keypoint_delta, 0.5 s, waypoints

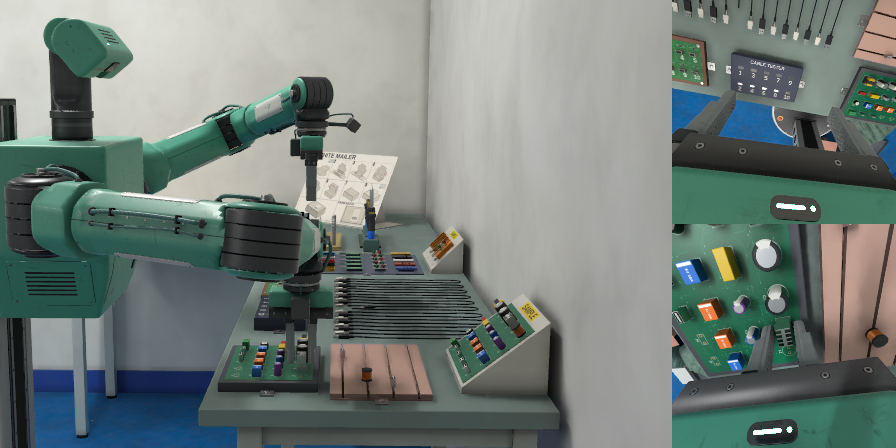R -57 460 1494, 0 100 -1, 100 0 -1, 24. L -51 211 1866, 0 100 0, 2 0 -100, 110. Camera 503, 0 15 99, 100 -1 0

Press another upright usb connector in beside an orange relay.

R502474503 L500500500500501500500501500
